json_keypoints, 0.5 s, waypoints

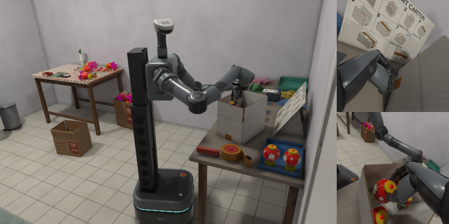R 499 -90 230, -12 0 -99, -6 100 1, 22, tips 16 18 123, 26 69 125, 6 45 64, -13 42 57. L 662 103 95, -21 -88 -43, -97 12 23, 0, tips 23 -44 81, 24 -47 124, 6 -44 75, -13 -41 67. Base. Camera 325 -1570 820, -15 90 -40, 99 14 -5
{"right": {"points": [513.8, -90.4, 349.5, 500.8, -111.4, 230.3, 498.2, -69.6, 230.5], "thumb": [15.7, 18.3, 123.2], "index": [25.5, 68.8, 124.9], "middle": [5.6, 44.7, 63.7], "ring": [-13.5, 42.1, 56.9]}, "left": {"points": [687.1, 208.0, 146.9, 652.1, 104.0, 97.2, 671.4, 101.6, 92.6], "thumb": [23.5, -43.8, 80.5], "index": [23.5, -47.4, 123.9], "middle": [5.6, -43.7, 75.2], "ring": [-13.1, -40.6, 66.6]}, "base": [0.0, 0.0, 0.000]}

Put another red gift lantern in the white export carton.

{"right": {"points": [498.9, -92.7, 254.6, 486.0, -106.7, 135.4, 483.2, -80.2, 135.6], "thumb": [21.3, 45.3, 116.2], "index": [23.5, 42.6, 115.4], "middle": [5.6, 44.7, 63.6], "ring": [-13.2, 41.3, 57.3]}, "left": {"points": [686.9, 207.6, 146.9, 651.8, 103.6, 97.3, 671.2, 101.3, 92.7], "thumb": [23.6, -44.3, 80.1], "index": [23.8, -45.9, 123.9], "middle": [5.6, -43.5, 75.4], "ring": [-13.0, -40.3, 67.2]}}
